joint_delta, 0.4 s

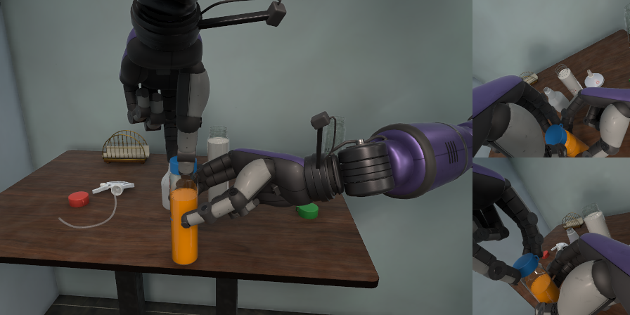R joints 38 -10 -79 74 -31 -52 146, 680 432 115, 31 85 -42, 94 -35 0, 46, tips 27 45 218, 42 117 219, 11 118 219, -18 75 98, -39 73 89. L joints 109 72 -123 119 68 -39 30, 682 438 219, -1 1 -100, -89 46 1, 38, tips 27 -48 217, 41 -112 219, 11 -113 219, -18 -75 98, -39 -73 89. Torso joints 492. Camera 172 771 451, 69 -63 -36, -67 -74 2

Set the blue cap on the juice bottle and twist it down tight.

R500500500501502499499485t504537490i497481495m499484495r500500500l501499500 L484498521434757529117485t502466489i498517495m499517493r500499500l501501501
